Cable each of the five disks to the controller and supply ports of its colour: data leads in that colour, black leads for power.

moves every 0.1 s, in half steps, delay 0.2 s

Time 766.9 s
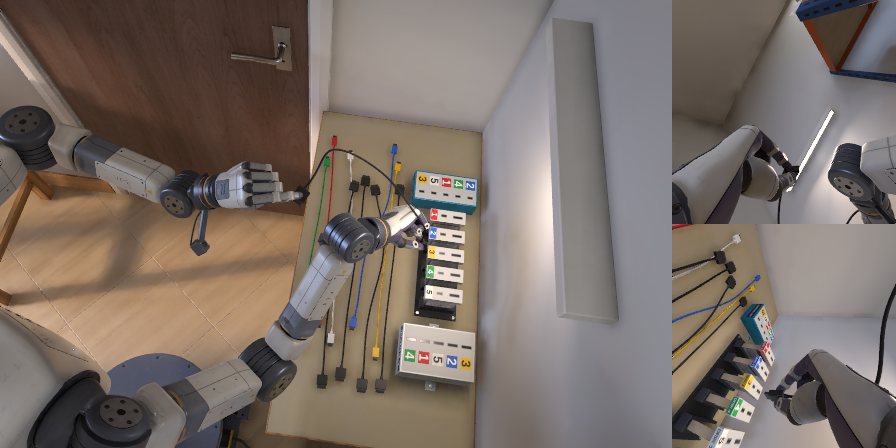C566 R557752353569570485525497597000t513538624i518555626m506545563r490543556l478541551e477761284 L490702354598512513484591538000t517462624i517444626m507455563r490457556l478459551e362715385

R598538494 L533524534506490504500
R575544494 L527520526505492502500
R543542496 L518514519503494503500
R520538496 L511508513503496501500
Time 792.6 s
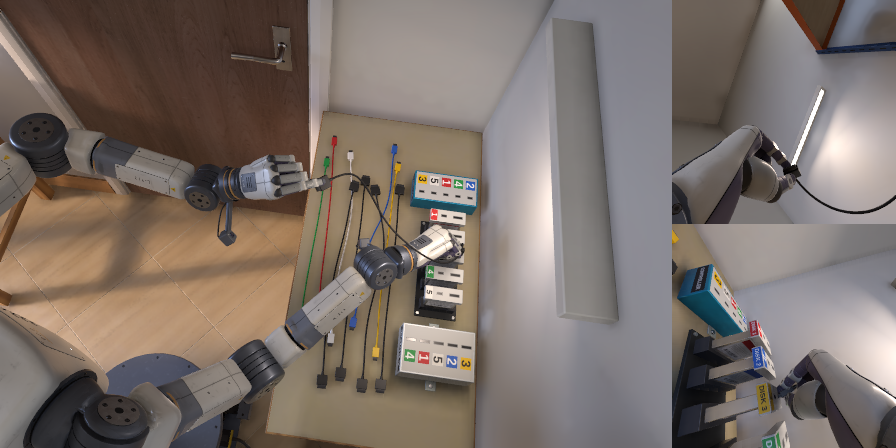C566 R577771353574567491550454573000t501551619i517557627m506546562r490543556l478542551e470766285 L498708362597513522478588542000t515464624i516443625m507456566r490458559l479459553e368716382

Lt501491497i502508497r501500500l501500500
Lt501487495i502513495m500499498r500499498l501499498
Lt501487495i502513495m500500497
Lt501485495i502515494r499500497l500500498
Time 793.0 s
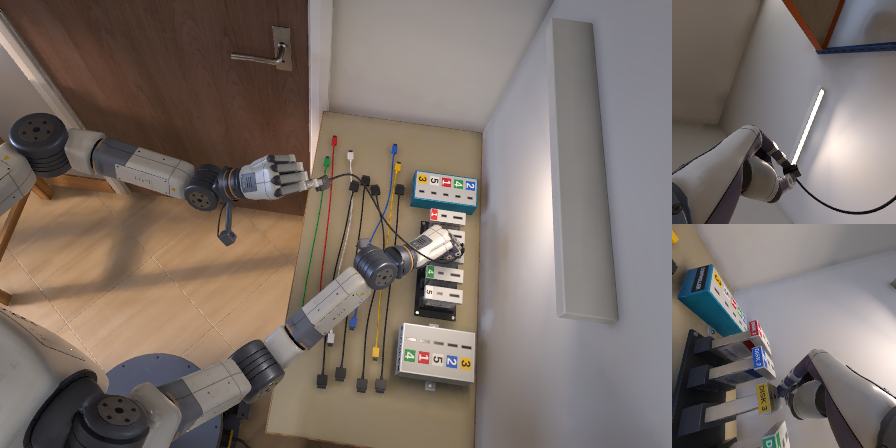C566 R577771353574567491550454573000t501551619i517557627m506546562r490543556l478542551e470766285 L498708362597513522478588542000t515463624i517443625m507457568r490459561l479460555e368716382

R512536482t517524487i507459477m500499500 Lt502481493i503519492m500500497r500499497l500500498
R511530485t516520491i506463481 Lt502480492i503520491
R510524487t516517493i505466484 Li504519492r500499498l500499499
R509520490t515515495i504469486 Lt502483493i502517492m500499499l500499499
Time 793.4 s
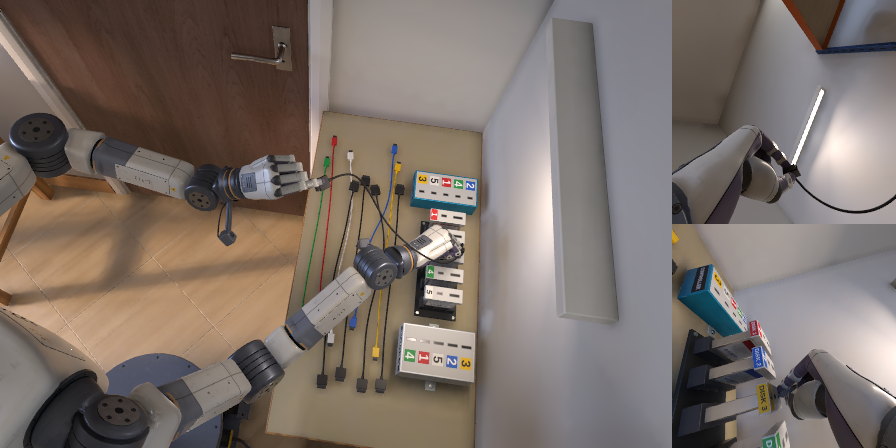C566 R577771353574567491550454573000t501551619i517557627m506546562r490543556l478542551e470766285 L498708362597513522478588542000t515462624i516444625m507456565r490458557l479460552e368716382

R507516491t515514495i504471487 Lt505485494i495515493
R505514492497500503500t515513496i504472488 Lt506490497i493510496
R504512494i503473489 Li499514495
Rt514513496i503474489 Li500515494
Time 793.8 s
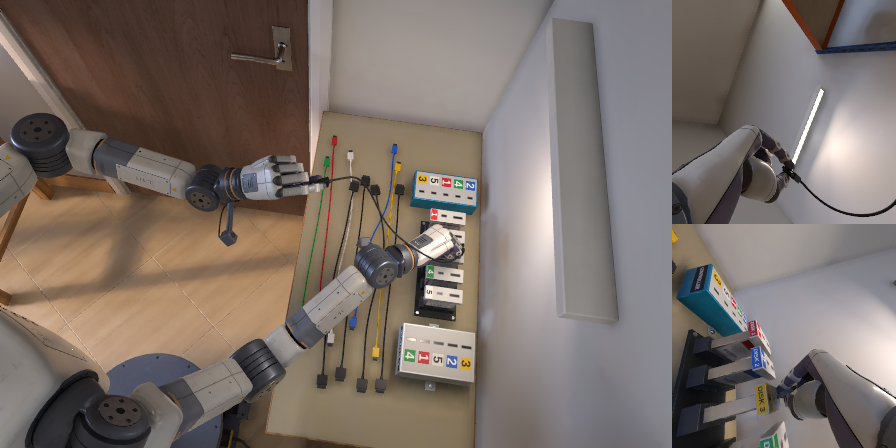C566 R577771353573568490551455573000t502549620i517557627m506546563r490543556l478542551e470766286 L499708362597513522478588542000t508459622i519445625m507455563r490457556l478459551e368716382

Rt514510497i503477491m500499501r500500501 Lt507490497i500511495
Rt513500501i500489496m500499505r500498503l501498502 Lt507493498i500507497
R504512494t511487503i498502498m500499508r500499505l501498505 Lt506495499i501505498
Rt511484503i499507498m500499509r500499505l501498507 Lt504496500i501504499m500500501r500500501
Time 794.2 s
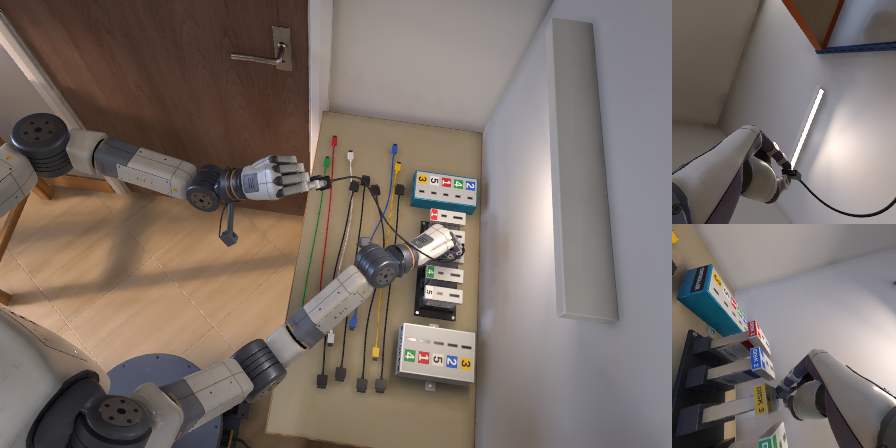C566 R577770353573568490551456574000t502548621i518556627m506545563r490543557l478541551e470765286 L499708362597513522478588542000t508462623i516445625m507455563r490457556l478458551e368715382

Rt512486502i499507498m500498505r500499504l500499506 Lt503495499i501505498l501500501
Rt512485503i498506499m500499504r500500502 Lt502493498
Rt512484504m500500502r500500502 Lt502495499i500504499m500501501r500501501
Rt512483504i499500500r500500502 Lt503496499m500501502r500501502l500501501
